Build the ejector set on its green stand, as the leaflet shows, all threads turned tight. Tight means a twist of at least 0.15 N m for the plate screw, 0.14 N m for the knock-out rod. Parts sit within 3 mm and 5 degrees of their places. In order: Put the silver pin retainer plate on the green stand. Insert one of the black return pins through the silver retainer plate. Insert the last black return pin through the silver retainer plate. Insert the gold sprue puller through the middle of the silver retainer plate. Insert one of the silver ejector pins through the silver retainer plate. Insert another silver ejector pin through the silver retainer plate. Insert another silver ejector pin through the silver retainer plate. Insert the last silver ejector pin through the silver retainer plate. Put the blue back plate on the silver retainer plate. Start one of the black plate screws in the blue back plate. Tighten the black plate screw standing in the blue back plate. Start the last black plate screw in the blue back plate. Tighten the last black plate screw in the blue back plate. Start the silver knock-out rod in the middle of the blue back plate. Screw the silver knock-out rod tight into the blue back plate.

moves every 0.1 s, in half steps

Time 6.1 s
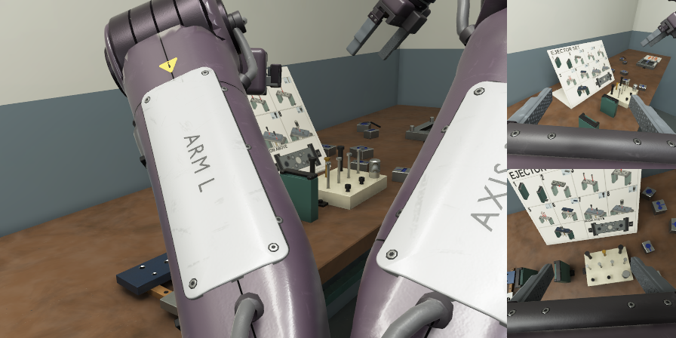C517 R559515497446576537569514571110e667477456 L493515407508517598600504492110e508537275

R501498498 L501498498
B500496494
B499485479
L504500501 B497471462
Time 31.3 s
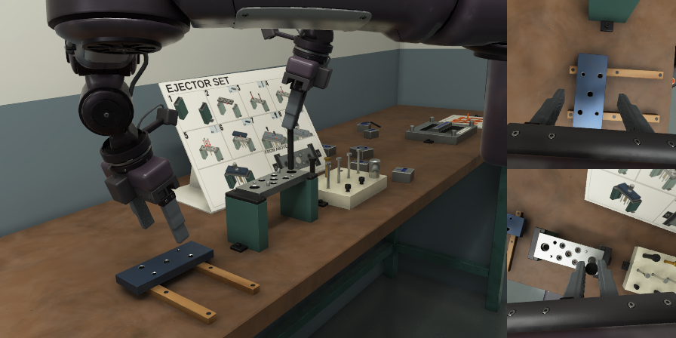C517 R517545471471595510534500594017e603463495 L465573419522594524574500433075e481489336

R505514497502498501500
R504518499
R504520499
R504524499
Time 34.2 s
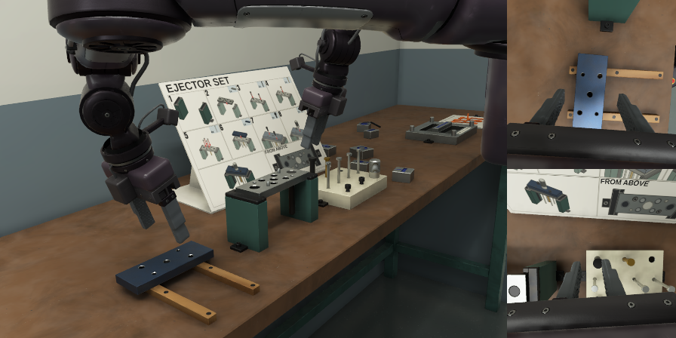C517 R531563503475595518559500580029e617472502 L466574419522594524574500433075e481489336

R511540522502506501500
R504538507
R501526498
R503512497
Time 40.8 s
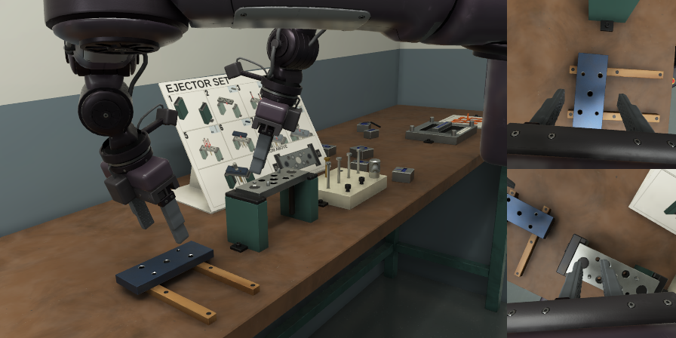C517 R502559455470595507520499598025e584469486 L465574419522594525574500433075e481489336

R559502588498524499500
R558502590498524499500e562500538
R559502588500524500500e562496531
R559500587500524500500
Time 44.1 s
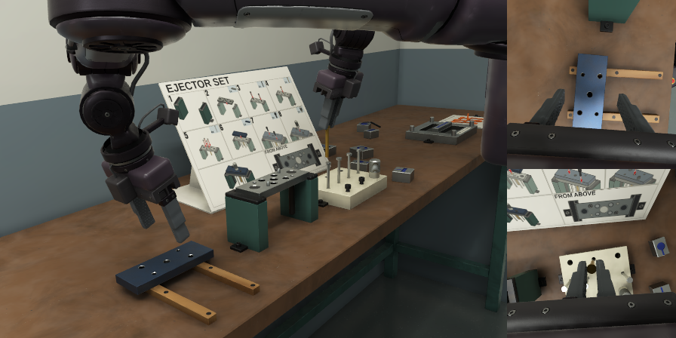C517 R541555516477595521570501571013e629470503 L466573419522594524574500433075e481489336

R469440448501484498500
R455470421501478498500
R448490409500476500500e443480489
R447496407500476500500
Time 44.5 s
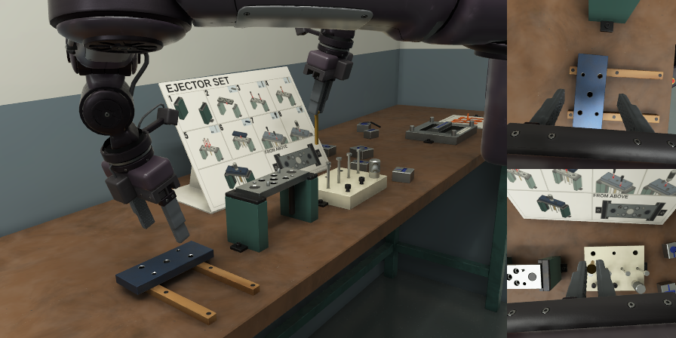C517 R532544500475595518559500581013e621464500 L465573419522594524574500433075e481489336

R448498407500474500500
R450498408499474502500
R450498410498476501500
R448498409498476499500e431490473
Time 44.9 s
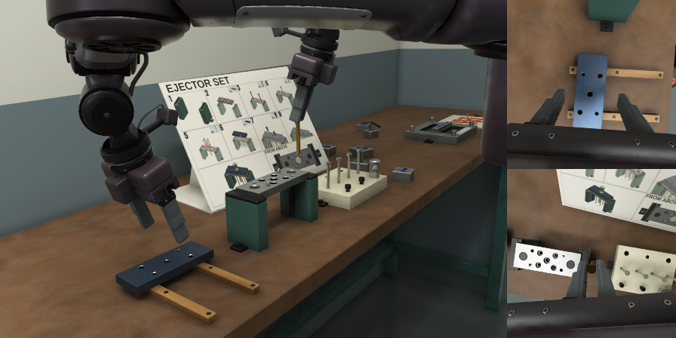C517 R520544480472595513542500591013e608462497 L465573419522594524574500433075e481489336

R448498407500474500500e430488467
R451500412499476502500
R464514434499482502500
R482526460500488500500
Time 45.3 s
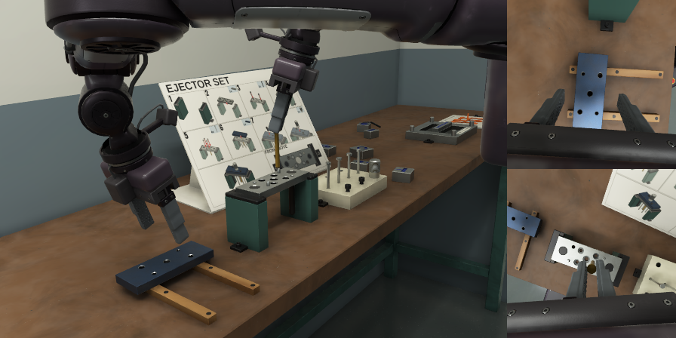C517 R509545462470595508526500597013e594461490 L465574419522594524574500433075e481489336

R494518484
hold
R504498501499500502500
hold
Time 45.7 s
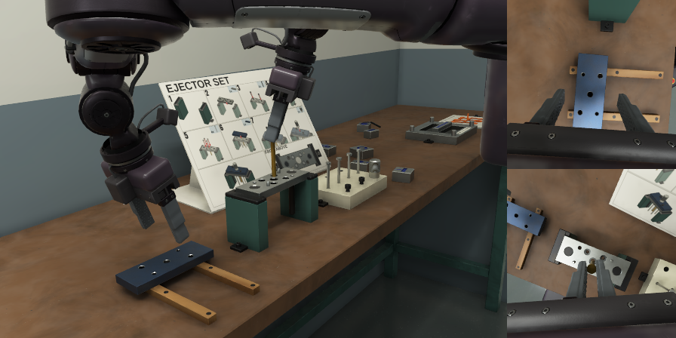C517 R508548460470595507524500597013e592462489 L465573419522594524574500433075e481489336

hold
R502506501
R502516501501500502500
R504520501
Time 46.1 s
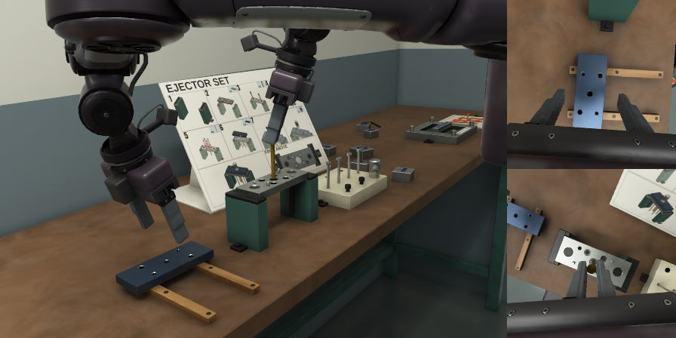C517 R508550460469595507524500597013e592463490 L465573419522594524574500433075e481489336

R506524502
R504542501
R502560499
R502560499
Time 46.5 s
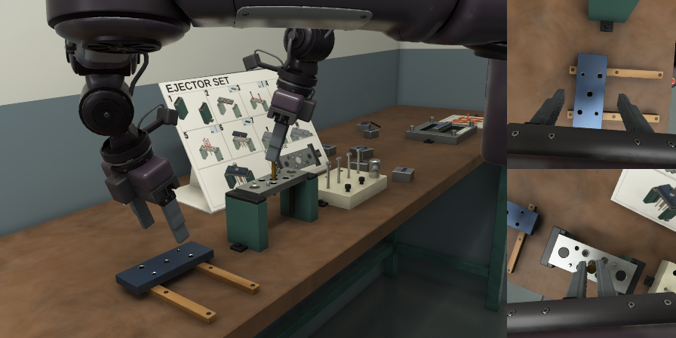C517 R508557460469595507524500597013e590468491 L465573419522594524574500433075e481489336

R502546499
R504524499
hold
hold
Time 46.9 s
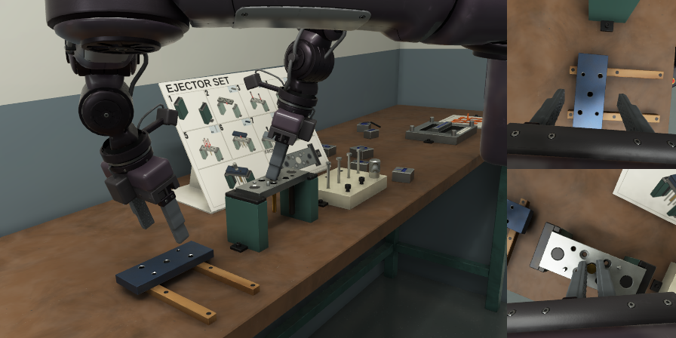C517 R508566460469595508524500597013e588472491 L465574419522594524574500433075e481489336

hold
R502498499498500499510
hold
hold
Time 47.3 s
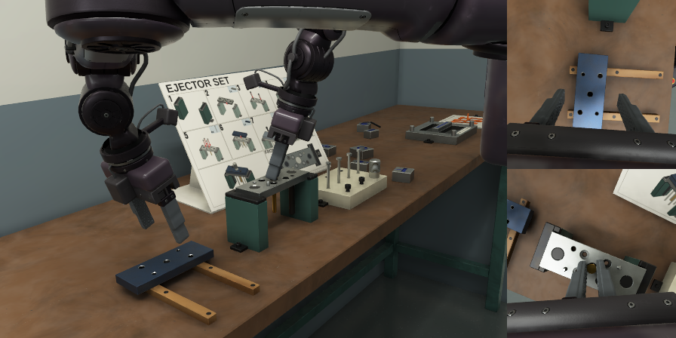C517 R508565460469595507524501597021e588472491 L465573419522594524574500433075e481489336

hold
R506496502
R511474511e512482501
R522456525500502500500
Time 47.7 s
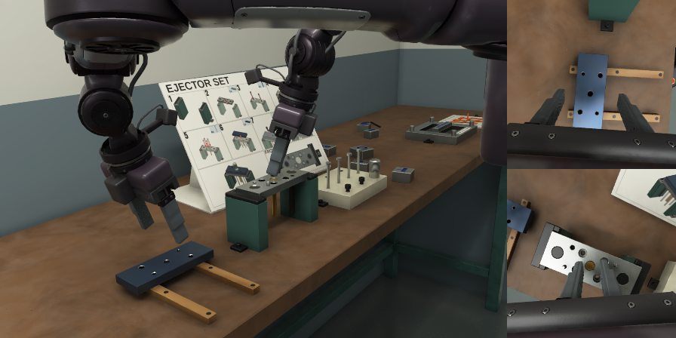C517 R509562461469595507524501597023e590470491 L465574419522594524574500433075e481489336

R545466549502504501500
R566488572500508500500
R575500584500508500500
R575502584500508500500
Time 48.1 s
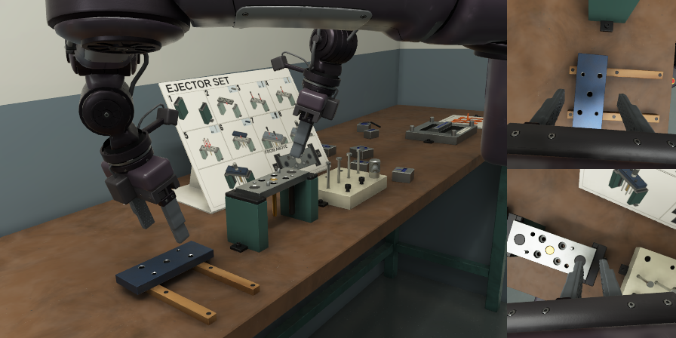C517 R521559475469595509528500596023e606468498 L465573419522594524574500433075e481489336

R575504582501508498500e583506522
R573502582501508498500e583506516
R573500582501508498500e583516514
R573502582500508500500e583518508
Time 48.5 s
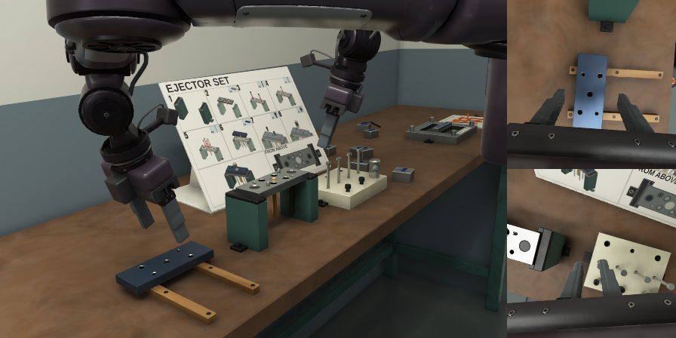C517 R538560495471595511535500594023e626471503 L465573419522594524574500433075e481489336

R575504582500508500500
R573502582501508498500
R573500582501508498500e567536497
R570504579501508498500
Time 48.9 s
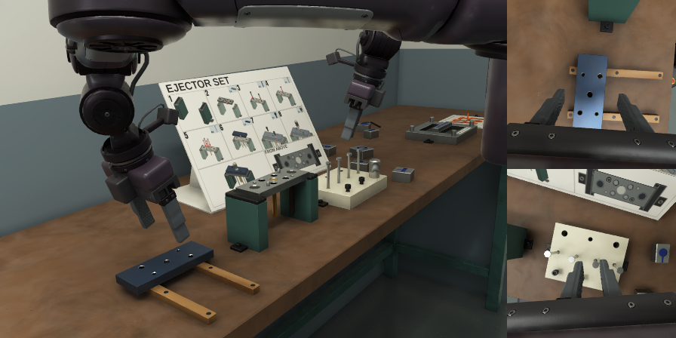C517 R554561514472595512540500592023e644477503 L466573419522594524574500433075e481489336

R554522560500506500500
R534540536500504500500e521530499
R517544515e499526504
R503536503
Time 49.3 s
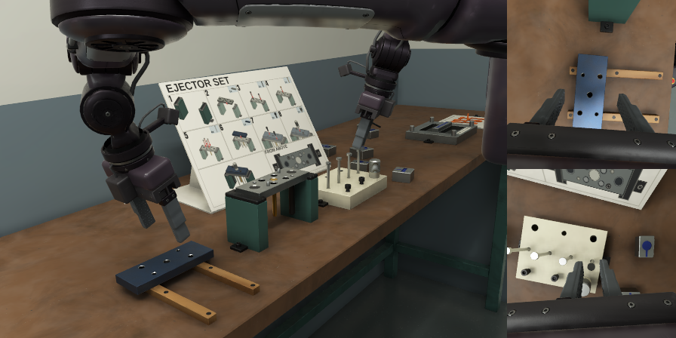C517 R561569521473595512542500591023e651483502 L466573419522594524574500433075e481489336

R501520498
hold
hold
hold
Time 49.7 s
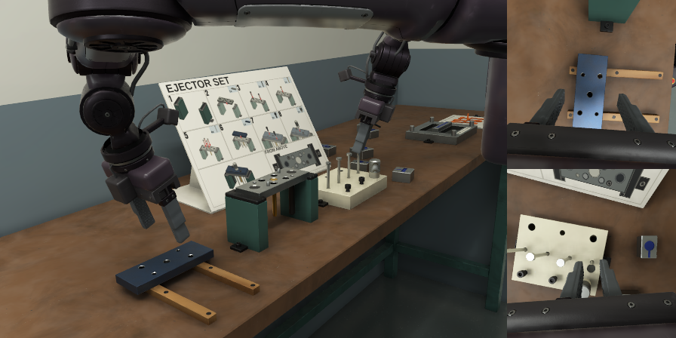C517 R561571521472595513542500591023e651484502 L466573419522594524574500433075e481489336

hold
hold
R499498498
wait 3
R501498496500500500477
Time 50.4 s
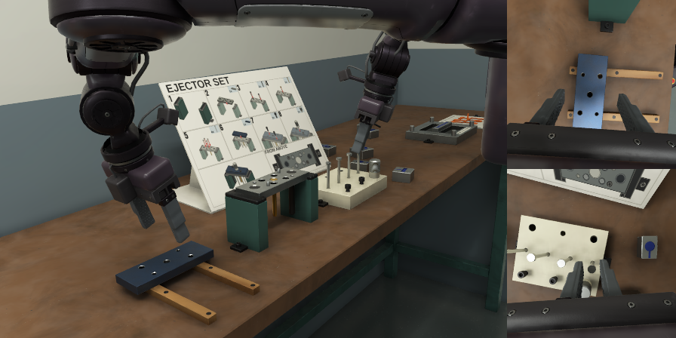C517 R560571521472595513542500591023e650484502 L466573419522594524574500433075e481489336

hold
hold
R502498499
hold
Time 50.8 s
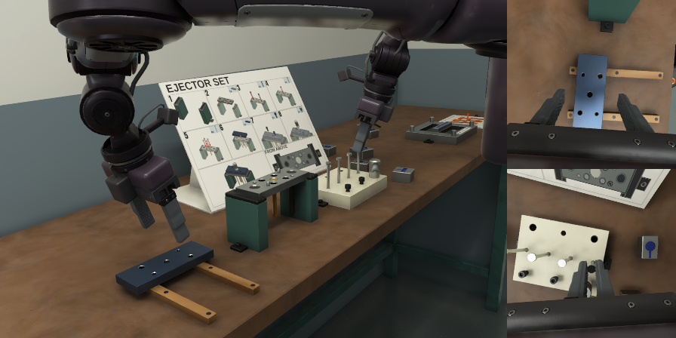C517 R560571521473595513542500591011e650484502 L466573419522594524574500433075e481489336

hold
R501484498
R501458498
R501432498
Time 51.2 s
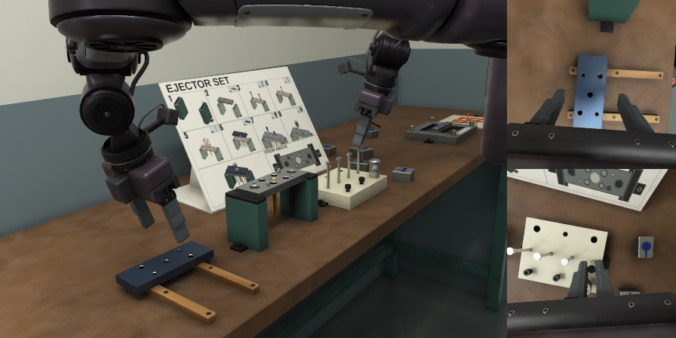C517 R560565521472595513542500591011e651483502 L466573419522594524574500433075e481489336

R502414499
R497404495500498500500
R488404484501494498500
R470422467501488498500e464460503
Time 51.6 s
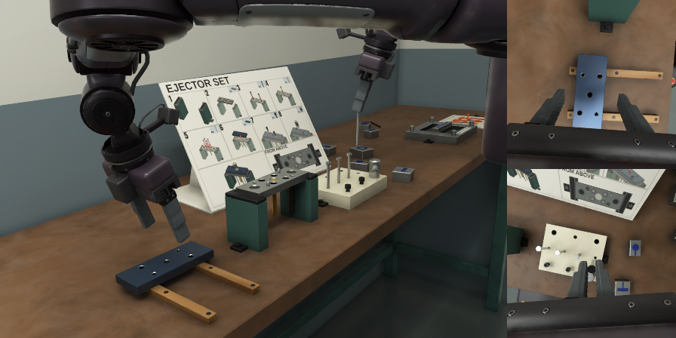C517 R558545519472595512539500592011e651479501 L466573419522594524574500433075e481489336

R447456442500480500500e451462505
R433482426500474500500e438472508
R430494421500470500500e432474506
R430498423500470500500
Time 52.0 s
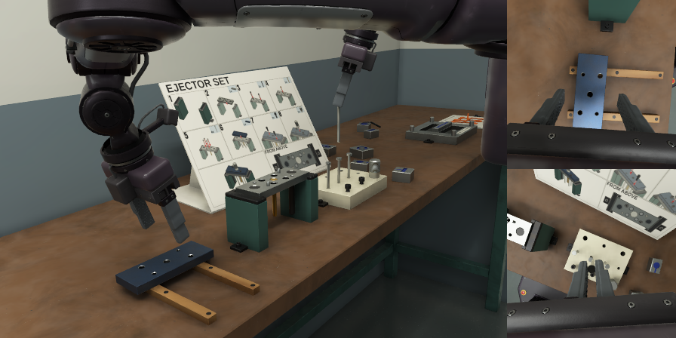C517 R544541503471595507520499598011e640472502 L465574419522594524574500433075e481489336

R430498423499472502500
R430498421499472502500
R430498421500470500500
R430498421500470500500e416484488
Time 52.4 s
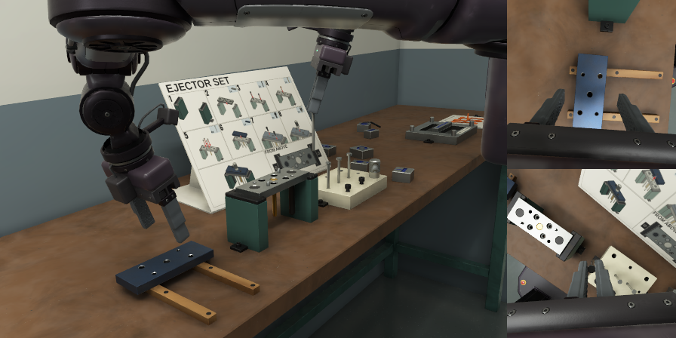C517 R528541486470596500498499600011e623468502 L466573419522594524574500433075e481489336

R430498423499472502500e418484482
R432498423499472502500e419488478
R434498424500470500500e416492473
R443506435500476500500e426498474
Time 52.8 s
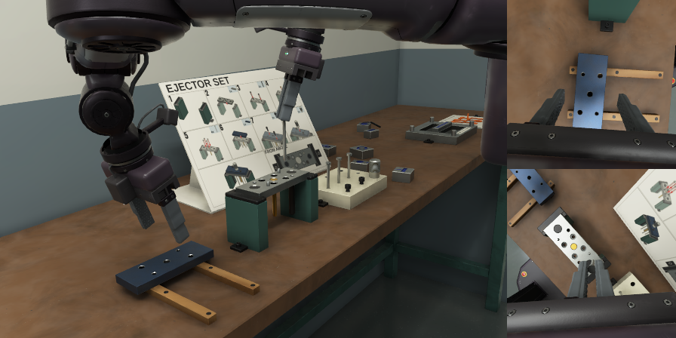C517 R514541472471596494479500598011e605465497 L465573419522594524574500433075e481489336

R463520455499484502500e449506482
R483522477498490501500
R498512493
hold
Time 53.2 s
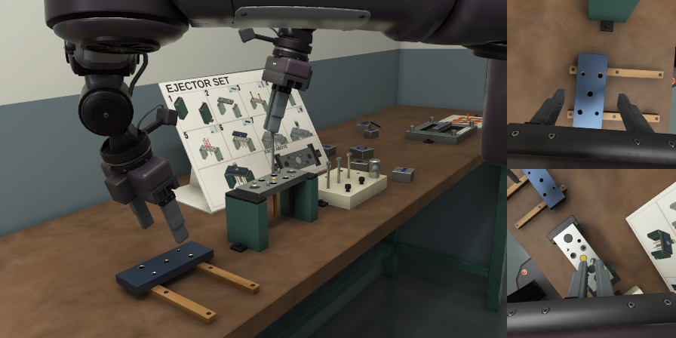C517 R508545465471595491471500596011e598466494 L465573419522594524574500433075e481489336

hold
hold
hold
hold
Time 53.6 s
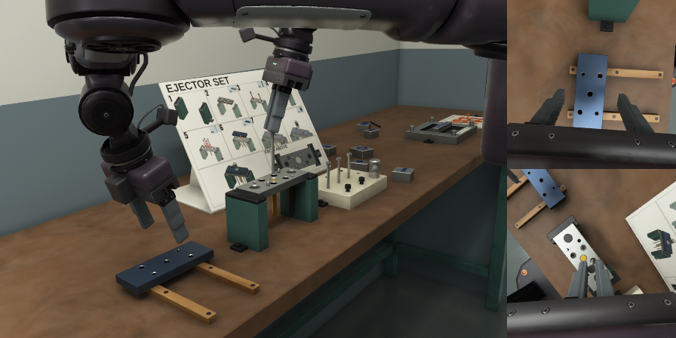C517 R508545465471595491471500596011e598466494 L465573419522594524574500433075e481489336

R506498502
hold
hold
hold
R502506501
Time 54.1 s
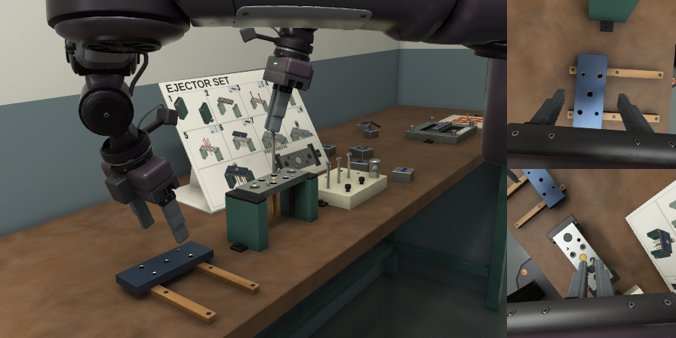C517 R509545465471595491471500596010e599466495 L465573419522594524574500433075e481489336

R502514501
R502518501
R504518501
R504528501
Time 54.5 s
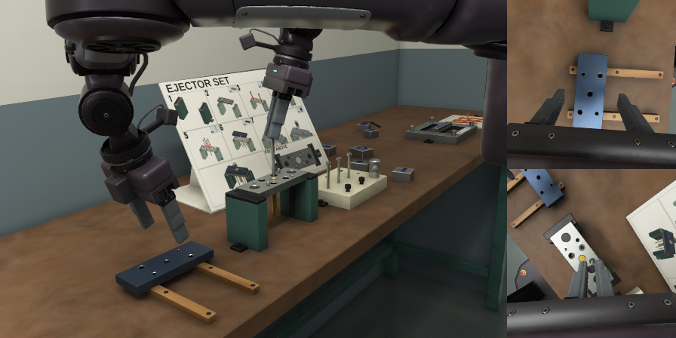C517 R508548465471595491471500596010e598467495 L465574419522594524574500433075e481489336

R504540499
R502554499
R502562499
R502556499
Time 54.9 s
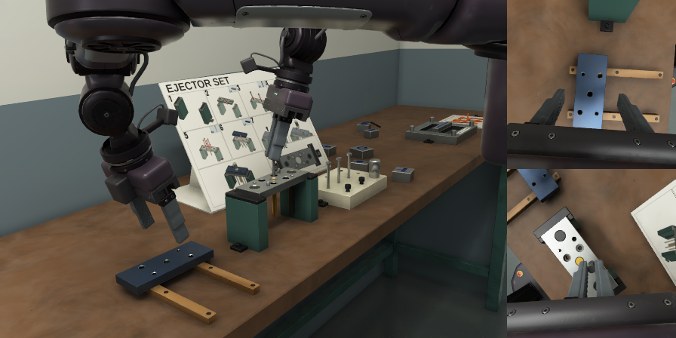C517 R508560465472595491471500596010e596473496 L465573419522594524574500433075e481489336

R504538501
R504518499
hold
hold
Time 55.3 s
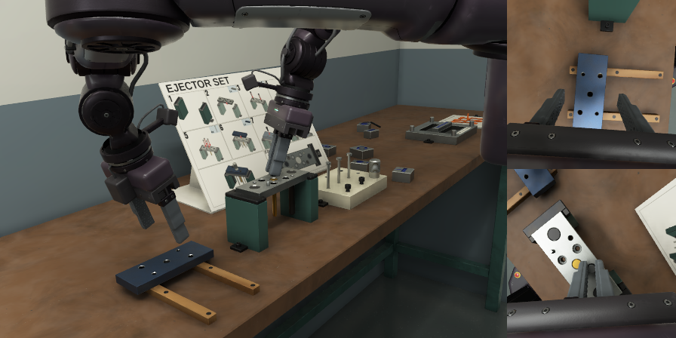C517 R508566465471595491471500596010e595476496 L465573419522594524574500433075e481489336

hold
hold
R504498501500500500513
hold
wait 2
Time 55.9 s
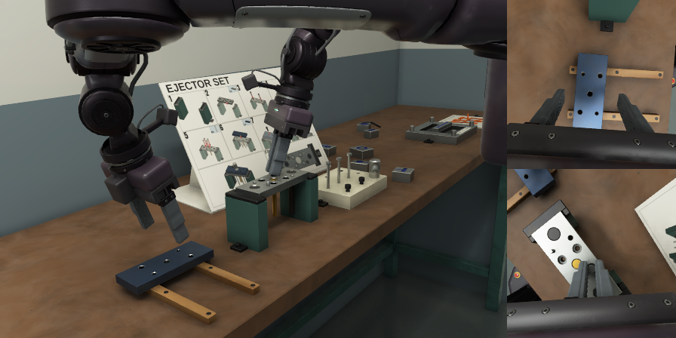C517 R508566465471595491471500596014e595476496 L465573419522594524574500433075e481489336

hold
hold
R505486503500504500500
R512462509500508500500
